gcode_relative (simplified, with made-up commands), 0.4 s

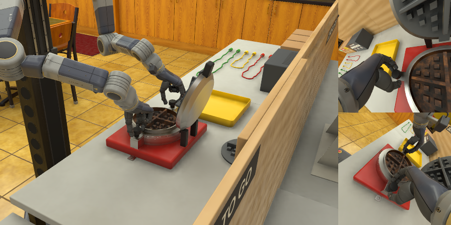R 495 -134 901, 0 -1 -100, -2 100 -1, 33, tips 16 23 124, 24 69 125, 6 72 125, -10 43 56, -22 41 51. L 494 122 903, 0 0 -100, -80 -60 0, 35, tips 15 -22 124, 24 -72 125, 6 -72 125, -10 -40 66, -22 -39 60. Base. Camera 1046 -929 1484, -42 78 -47, 87 48 3

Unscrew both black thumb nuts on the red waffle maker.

T1 G91 G1 X-0.2 Y1.2 Z-0.1 A-0.1 B0.0 C-39.7 S32.8
T1 M100 (index) 0.3 1.0 1.2
T1 M100 (ring) -0.2 -0.4 1.0
T2 G91 G1 X-0.1 Y1.2 Z-0.6 A-0.4 B0.0 C-39.5 S35.2
